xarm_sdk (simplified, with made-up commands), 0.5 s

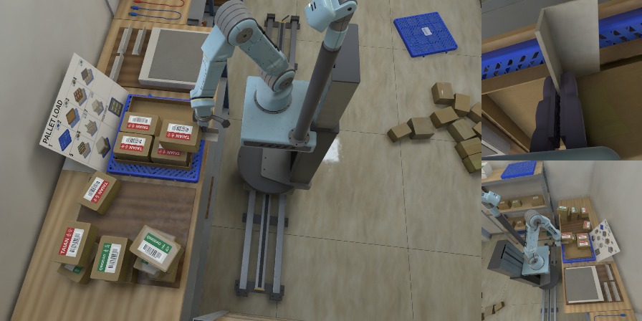R 327 206 155, 3 8 -100, 4 100 9, 2. Base. Camera 122 854 1391, 3 -39 -92, -99 -10 0
arm.set_servo_cartesian([326.7, 205.6, 155.2, 175.1, 1.6, 177.4])
arm.set_gripper_position(22)
base.move(0.0, 0.0, 0.0)

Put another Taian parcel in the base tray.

arm.set_servo_cartesian([328.7, 206.1, 142.5, 178.6, 1.4, 177.5])
arm.set_gripper_position(0)
base.move(0.0, -0.1, 0.0)
